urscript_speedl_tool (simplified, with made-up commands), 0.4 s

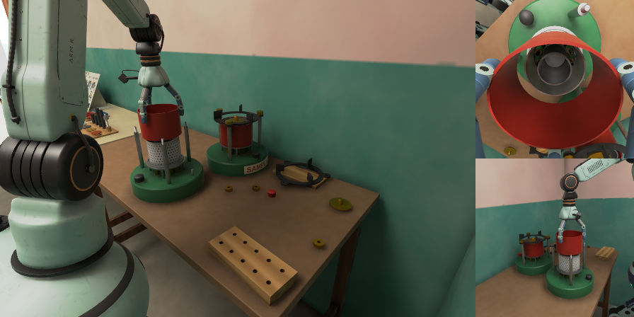R -265 233 856, 0 100 0, 36 0 93, 127, tips 0 -71 147, 62 35 147, -63 36 147. Base. Camera 506, -1 43 90, 100 2 0

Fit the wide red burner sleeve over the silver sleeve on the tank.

speedl(in_tool([0.001, 0.000, 0.112, 0.00, 0.00, 0.00]), a=5)
rq_move(54)
set_thumb([0.000, 0.000, 0.000])
set_index([0.000, 0.000, 0.000])
set_middle([0.000, 0.000, 0.000])
set_base([0.000, 0.000, 0.000])
